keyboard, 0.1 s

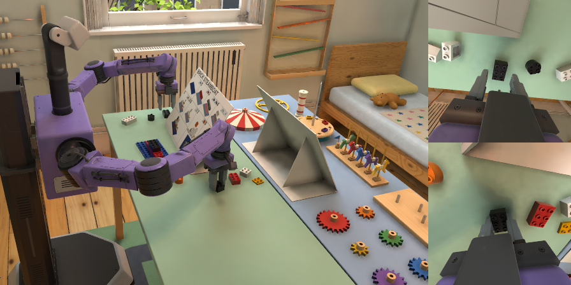R 66 873 1229, 0 100 0, 79 0 62, 31. L -169 840 1788, 0 100 0, -95 0 -31, 50. Base. Camera 889, 3 50 87, 100 -6 0

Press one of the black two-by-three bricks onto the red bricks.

R> a2 r11 w1 x30
